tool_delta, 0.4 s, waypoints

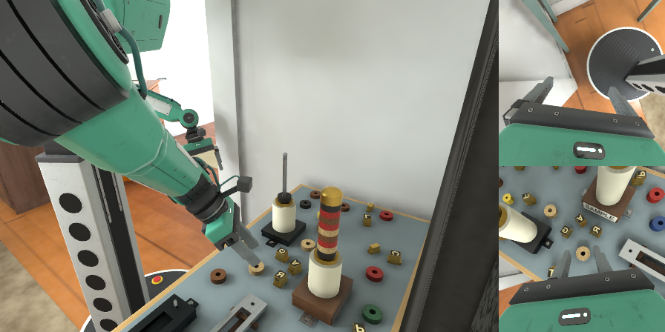R -6 420 505, 58 82 0, 2 -1 -100, 45. L -181 476 1034, 26 92 -31, -92 14 -37, 110. Base. Camera 1254, -1 40 91, 100 3 0

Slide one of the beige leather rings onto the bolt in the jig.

R485499535499503500500 L500500500 B500500500
